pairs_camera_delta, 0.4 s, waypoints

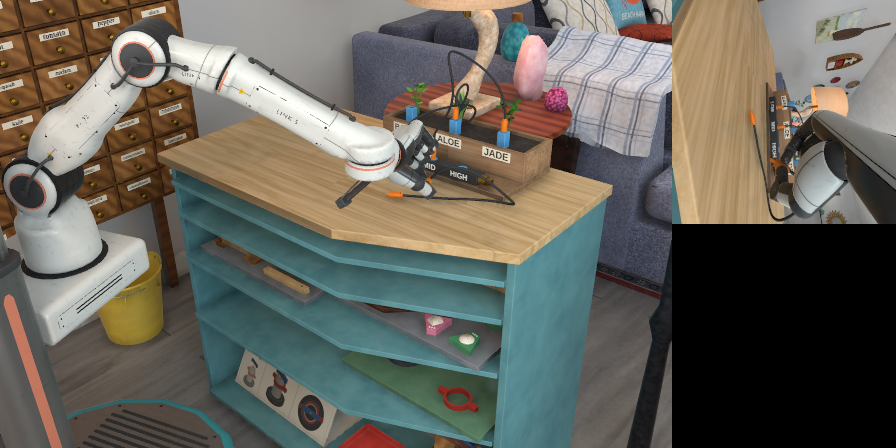R 195 -86 1484, 69 44 58, -18 -67 72, 0, tips 27 51 155, 26 78 157, 9 64 88, -14 62 78, -32 60 71. Camera 738, -5 -87 -48

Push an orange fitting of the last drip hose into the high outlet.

position x=+47 y=-30 z=+41 rotation rx=-2.0 ry=-0.3 rz=-13.1 thumb thumb_x=+3 thumb_y=+18 thumb_z=-9 index index_x=+3 index_y=-15 index_z=-9 middle middle_x=+0 middle_y=+0 middle_z=+1 ring ring_x=+0 ring_y=+0 ring_z=+1 little little_x=+1 little_y=+0 little_z=+1
